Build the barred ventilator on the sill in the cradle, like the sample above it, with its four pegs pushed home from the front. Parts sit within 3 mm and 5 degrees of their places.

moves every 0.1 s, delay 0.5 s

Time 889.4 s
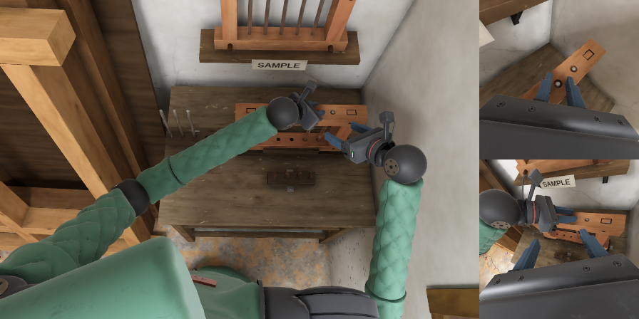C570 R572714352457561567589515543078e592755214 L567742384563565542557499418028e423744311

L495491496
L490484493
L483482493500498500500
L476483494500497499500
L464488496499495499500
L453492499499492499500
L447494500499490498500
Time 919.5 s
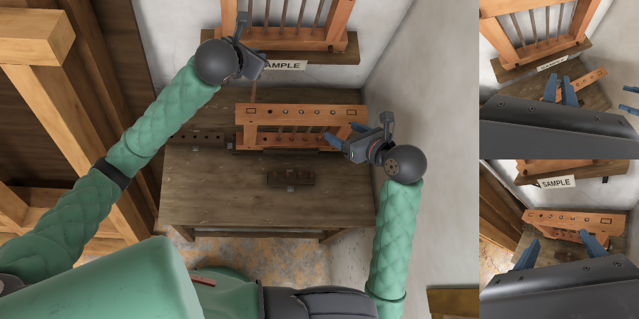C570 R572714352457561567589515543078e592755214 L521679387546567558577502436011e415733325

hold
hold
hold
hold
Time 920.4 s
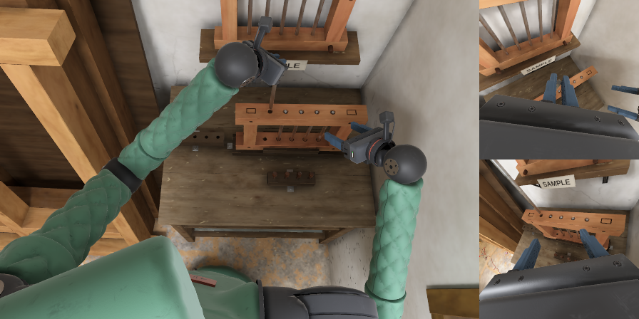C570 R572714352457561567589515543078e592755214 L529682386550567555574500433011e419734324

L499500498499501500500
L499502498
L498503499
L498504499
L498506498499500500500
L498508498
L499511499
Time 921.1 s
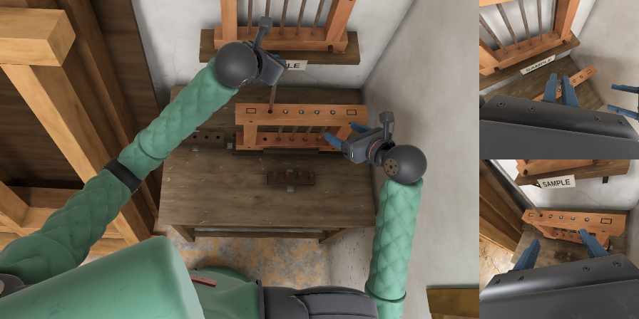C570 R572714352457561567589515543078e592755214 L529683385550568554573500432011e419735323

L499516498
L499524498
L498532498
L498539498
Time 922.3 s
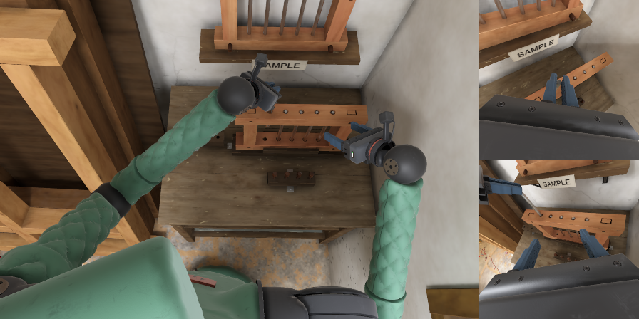C570 R572714352457561567589515543078e592755214 L529718385550568553573499432011e408748306

L499515498
L499511499
L498508499
L498503498
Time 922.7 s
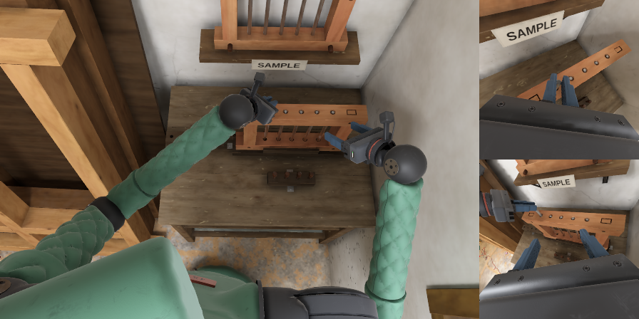C570 R572714352457561567589515543078e592755214 L529735385550568553573499432011e403752298

hold
L499498499
hold
L499498499500500500517
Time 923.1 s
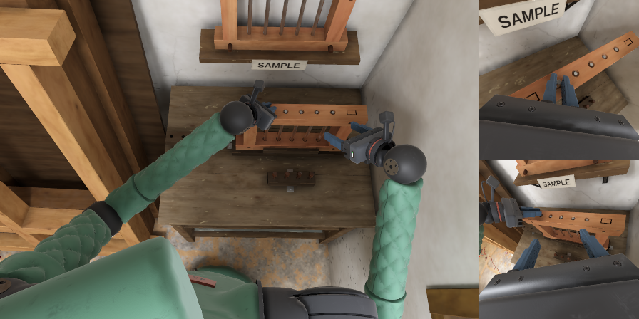C570 R572714352457561567589515543078e592755214 L529741385550568553573499432011e402753296

hold
hold
hold
hold
hold
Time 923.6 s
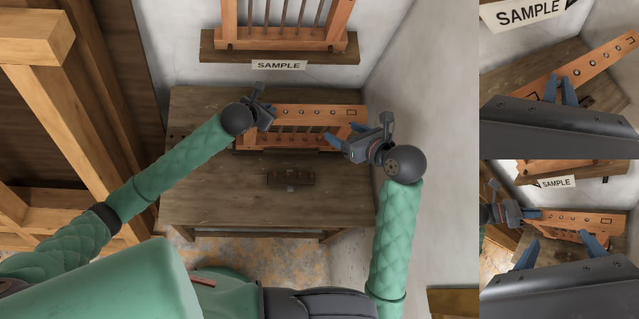C570 R572714352457561567589515543078e592755214 L529742385550568553573499432019e402753296

hold
L495491495
L492484491
L492483485500503499500
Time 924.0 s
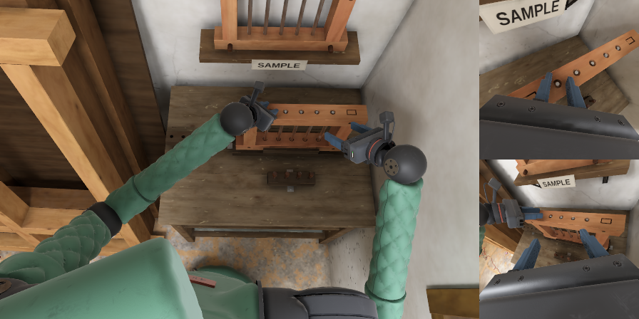C570 R572714352457561567589515543078e592755214 L529742385550568553573499432028e402753296

L493489480500507499508
L497503470499514499500
L503518462498522499500
L506531460498528498500
L508539463499531497500
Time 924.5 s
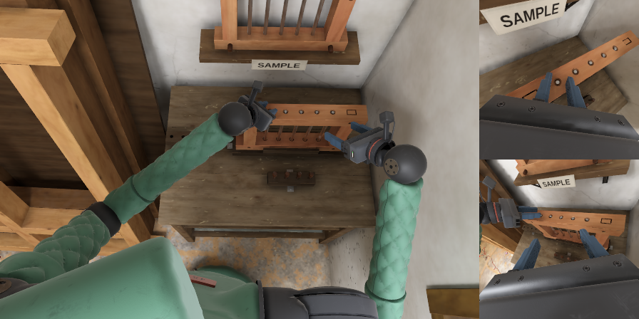C570 R572714352457561567589515543078e592755214 L527738383550568553573499432028e400753296

L507545469500529498500
L505547475501525498500
L502549477502520499500
L500550479503516500500
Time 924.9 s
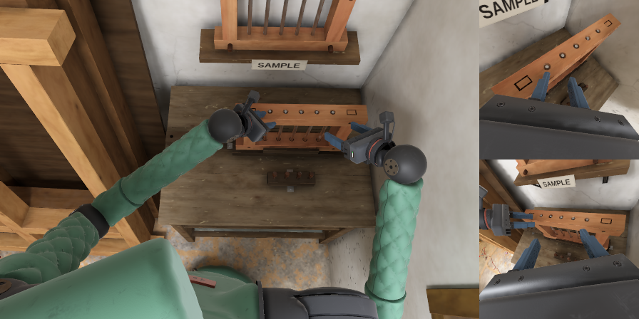C570 R572714352457561567589515543078e592755214 L527742369563568537553497415036e388752294

L502551482503512500500
L505549486502508500500
L509544489501505500500
L512538494
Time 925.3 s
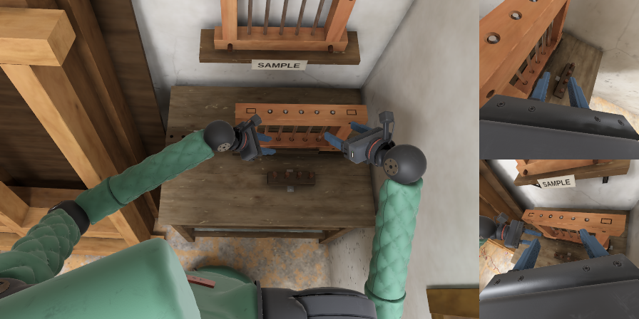C570 R572714352457561567589515543078e592755214 L530762357574566509516497401036e378748296

L512529497500501500500
L509518499
L505511499
L503506499
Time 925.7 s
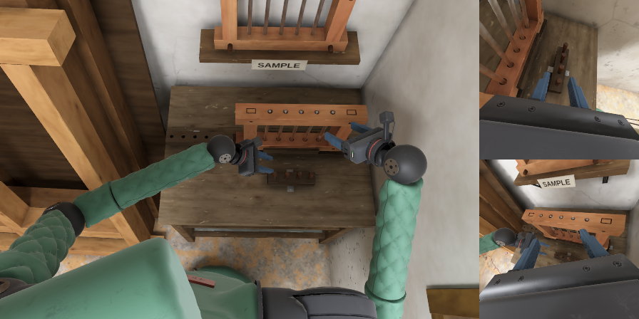C570 R572714352457561567589515543078e592755214 L532784350575566500499500400036e378750294

hold
L499499499
hold
hold
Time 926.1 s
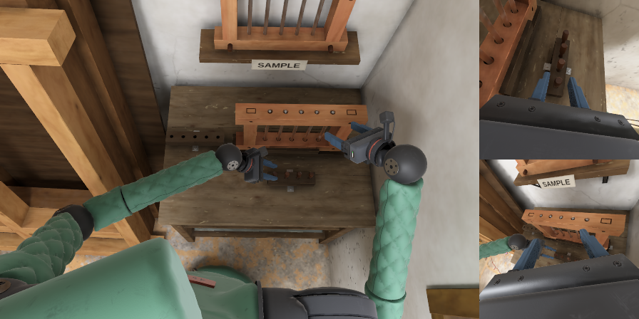C570 R572714352457561567589515543078e592755214 L537797349575566498498500400036e383752293

hold
hold
L500498500
hold
hold
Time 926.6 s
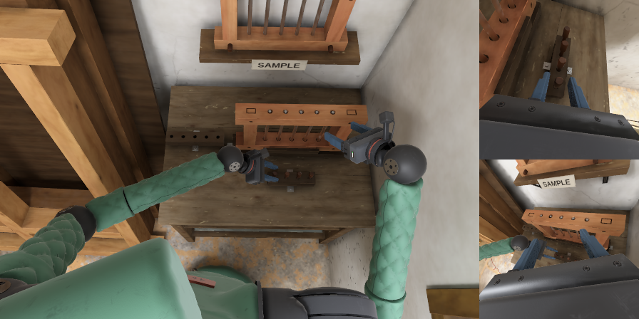C570 R572714352457561567589515543078e592755214 L538798349575566499498500400036e384752293

hold
L499499499500500500464
hold
L500498499
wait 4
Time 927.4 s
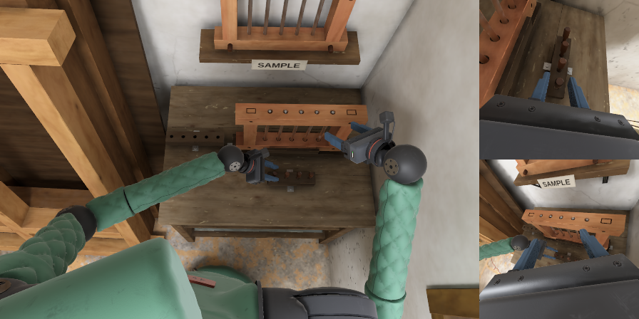C570 R572714352457561567589515543078e592755214 L538798349575566499498500400036e384752293

hold
L499490499
L499480499
L499474499
L498472499502501500500
L495479499508504500500
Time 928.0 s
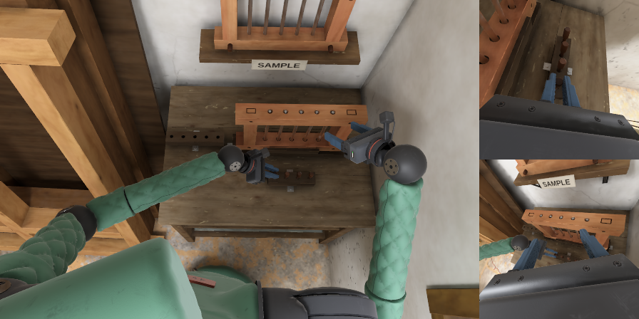C570 R572714352457561567589515543078e592755214 L538798349575566499498500400014e384752293

L491489500514506501500
L487498501521509503500e488494504
L486502502526512504500e486493505
L485506503529513506500
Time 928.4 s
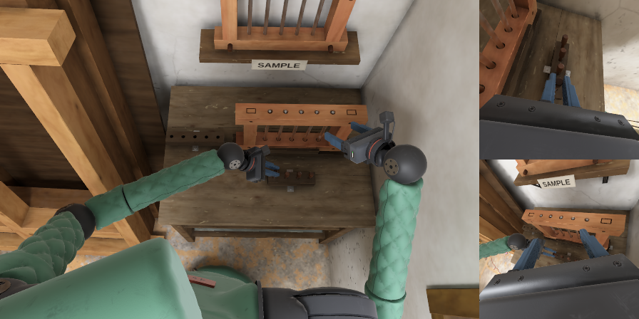C570 R572714352457561567589515543078e592755214 L538790349575566499498501400014e383750295

L484509504529513507500
L486511503528512509500
L486513504528511511500
L487514503527510513500
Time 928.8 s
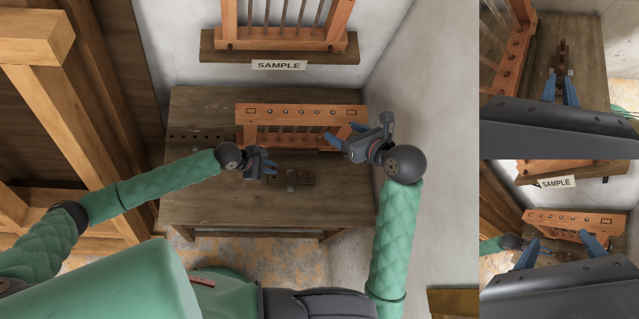C570 R572714352457561567589515543078e592755214 L534786350573568507486525404014e376748297

L486516502528510515500
L485515501527509516500
L484514500526509517500
L485513499524508519500
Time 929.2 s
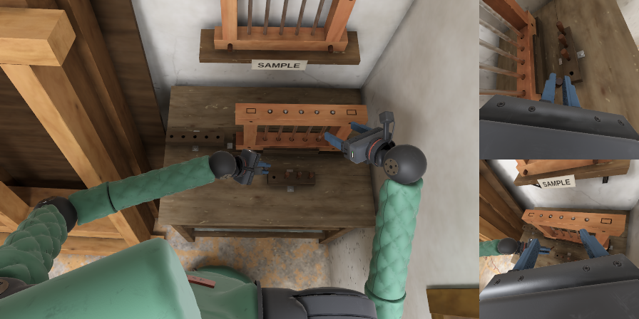C570 R572714352457561567589515543078e592755214 L528791352568569524464560428014e371745298

L484513499523507521500
L486510500520506520500
L488508501516505517500
L491505504511504513500
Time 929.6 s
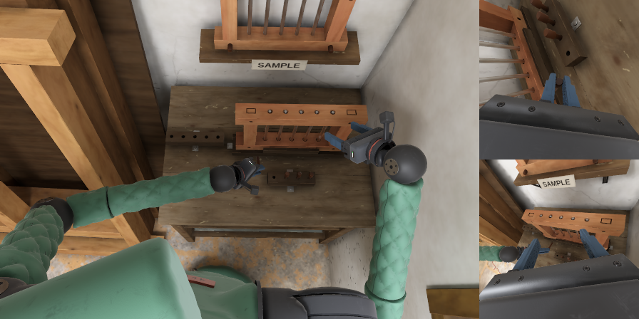C570 R572714352457561567589515543078e592755214 L522798353558569543441572464014e369745297

L493503506507502508500
L496501507504501504500
L498500506
L499498504
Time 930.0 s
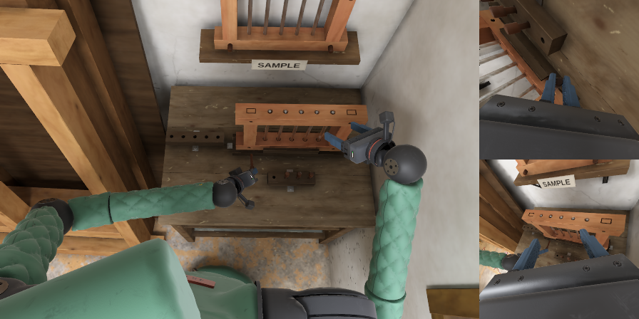C570 R572714352457561567589515543078e592755214 L516804353543567561419558494014e370745297

hold
hold
hold
L500499501
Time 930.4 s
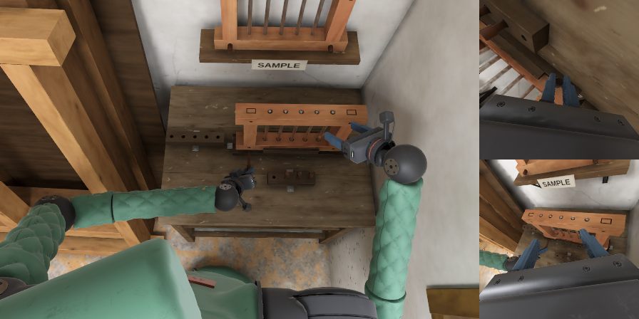C570 R572714352457561567589515543078e592755214 L514805356538565566413549502014e371744299

L500498503501500500500
L500498504
L499498504
L499499506
L499499509
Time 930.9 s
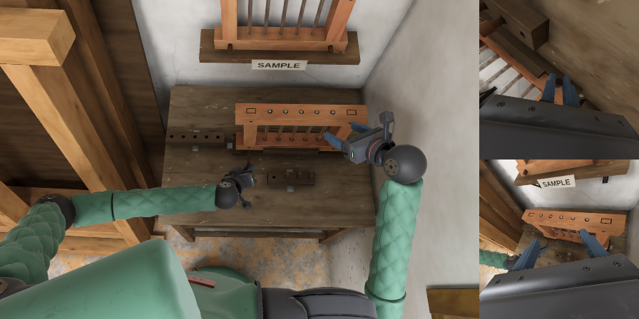C570 R572714352457561567589515543078e592755214 L514805357538565566413549502014e371744300

L499499512
L499498516
L499497520
L499497523
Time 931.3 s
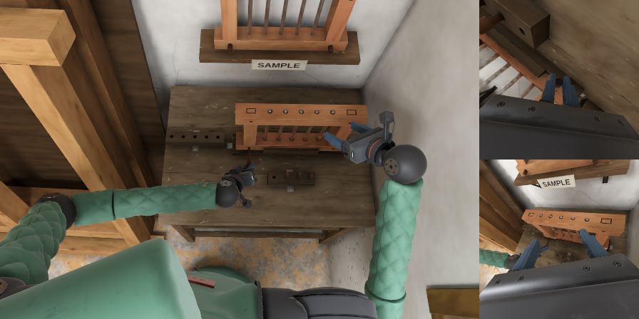C570 R572714352457561567589515543078e592755214 L514805360538565566413549502014e372744301

L499498525
L500498524
L499497520
L499497516
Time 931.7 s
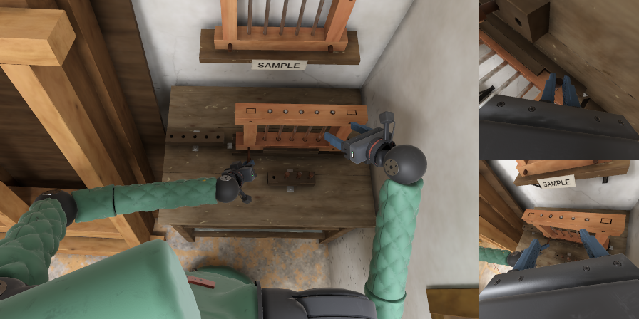C570 R572714352457561567589515543078e592755214 L514805364538565565413549502014e373742303

L499497511
hold
hold
hold
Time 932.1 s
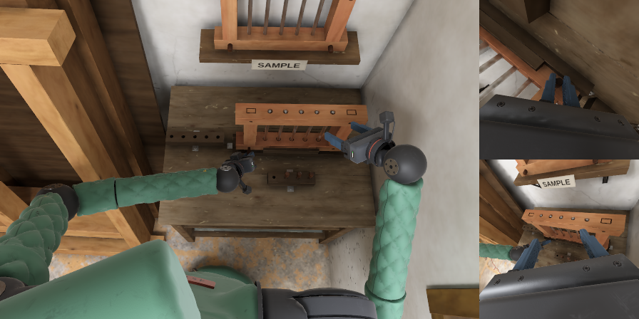C570 R572714352457561567589515543078e592755214 L514806373538565566413549502014e374740307

L500497507
L500497504
L500497502
L499497501502499500522
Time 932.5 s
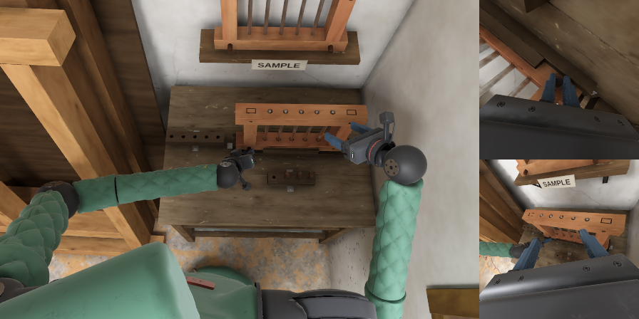C570 R572713352457561567589515543078e592755214 L514806374538566565413549502014e374740308

hold
hold
hold
hold
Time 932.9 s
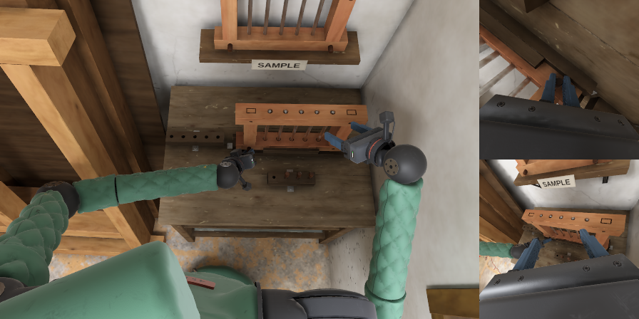C570 R572714353457561567589515543078e592755215 L514806374538566565413549502014e374740308

hold
hold
hold
R498507502498505498500 L500499491
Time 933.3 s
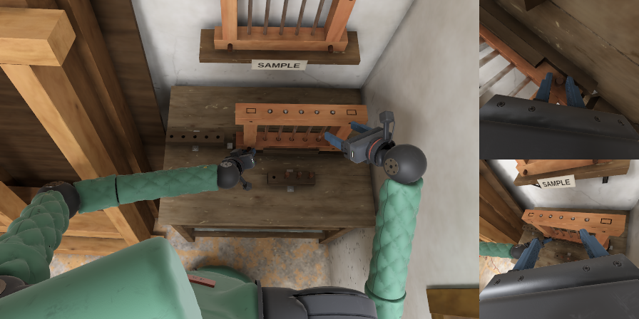C570 R572714352457561567589515543078e592755214 L514805374538565566413549502036e375740307

R497517505496511497500e483508502 L499498482
R495530507495518497500e468514501 L493496475500501501500
R494540509493525496460e457517500 L487493472499501503500
R493547508493529495460e446519499 L482489475499501505500
R493549506493531495466e435518499 L480486481500502505500
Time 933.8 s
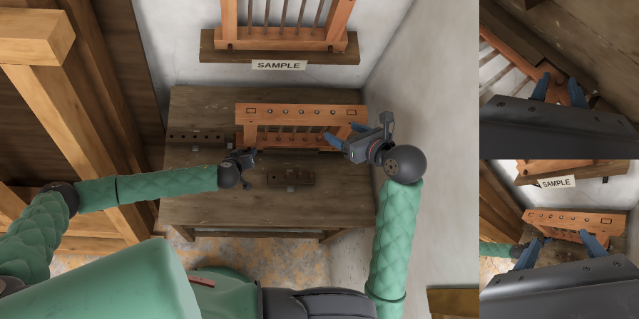C570 R572715353460562567590515540078e591755214 L514805373537565566413549502036e374741306

R493552501493533496500 L483488486500502504500
R493550497495533496500 L488491491500502503500
R494552493496533497500 L493493493500502503500
R495551490497533497500e424502495 L496494495
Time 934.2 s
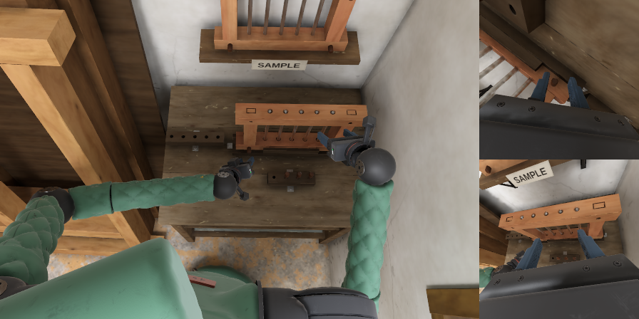C570 R570732357487570570599512507048e573762213 L509803362535567565411545502036e368741303

R497551487498533496500e453499494
R498551484499532496500e480498494 L500499498
R501550483500530496500e492499496
R502550484501529496500e500500501 L501499499
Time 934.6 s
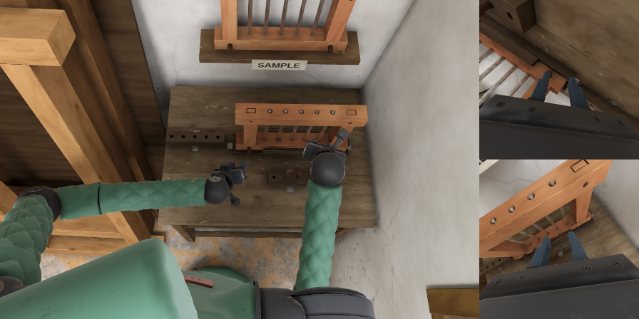C570 R567755357523575562591506458036e539767210 L503799358534569564409540505036e363738304

R505545489502523496500e499501505
R508537494502514497500e493501507
R508528498501507499500e494501507
R506517501500502500500e501501507
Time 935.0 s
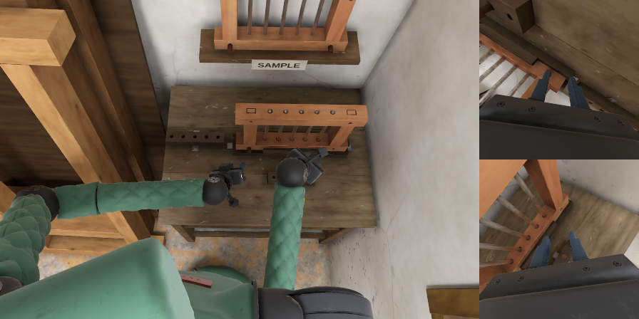C570 R566777351552574542562501421036e526766206 L503798357534569564408540506036e363738304

R505511501
R504507500
R502503499
hold
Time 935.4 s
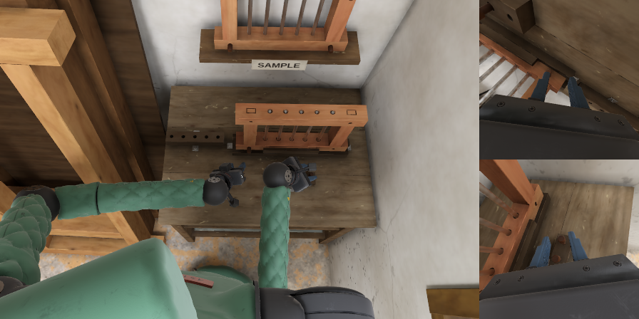C570 R569794348565571529540501409036e525766207 L503798357534569564408540505036e362738304

hold
hold
hold
R501499499
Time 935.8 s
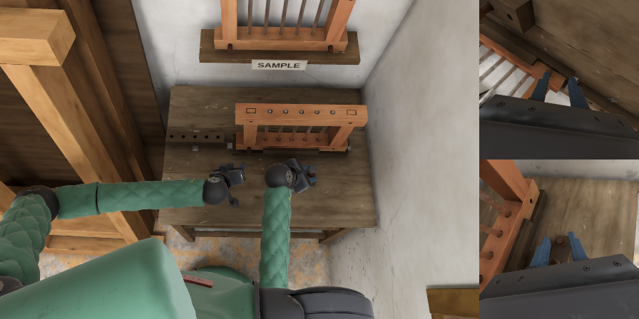C570 R570798349565571529540500409036e526767207 L503798357534569564408540505036e362738304

R502499500 L501499499
R502499500
hold
hold
R500499499500500500464
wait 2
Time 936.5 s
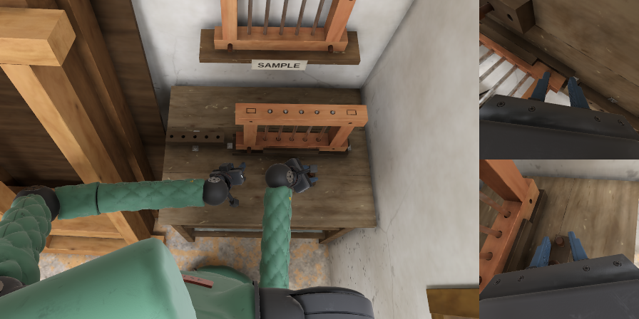C570 R571798349564571529540500409036e526767207 L503798357534569564408540505036e363738304

hold
hold
hold
R501489499
R501479499
